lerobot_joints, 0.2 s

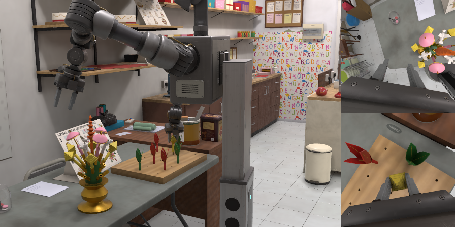R joints 49 67 -97 91 -36 -39 161, 399 -585 128, 22 -35 -91, -84 -54 0, 37. L joints 125 39 -126 117 -71 0 -57, 534 341 498, 29 17 -94, -57 -76 -31, 51. Torso joints 934. Base. Camera -434 1707 769, 34 -92 -19, -94 -34 -2
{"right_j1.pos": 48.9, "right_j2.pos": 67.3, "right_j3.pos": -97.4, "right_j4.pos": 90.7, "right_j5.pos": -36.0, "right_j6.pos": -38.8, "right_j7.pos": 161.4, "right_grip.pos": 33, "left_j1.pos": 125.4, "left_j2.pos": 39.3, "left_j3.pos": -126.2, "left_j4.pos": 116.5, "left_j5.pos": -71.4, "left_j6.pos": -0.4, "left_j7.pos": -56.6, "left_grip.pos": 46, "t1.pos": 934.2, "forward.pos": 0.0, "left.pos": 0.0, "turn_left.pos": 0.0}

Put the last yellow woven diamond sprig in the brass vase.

{"right_j1.pos": 51.8, "right_j2.pos": 72.0, "right_j3.pos": -95.4, "right_j4.pos": 98.5, "right_j5.pos": -40.8, "right_j6.pos": -39.9, "right_j7.pos": 160.2, "right_grip.pos": 0, "left_j1.pos": 125.4, "left_j2.pos": 39.3, "left_j3.pos": -126.2, "left_j4.pos": 116.6, "left_j5.pos": -71.4, "left_j6.pos": -0.4, "left_j7.pos": -56.6, "left_grip.pos": 46, "t1.pos": 934.2, "forward.pos": 0.0, "left.pos": 0.0, "turn_left.pos": 0.0}
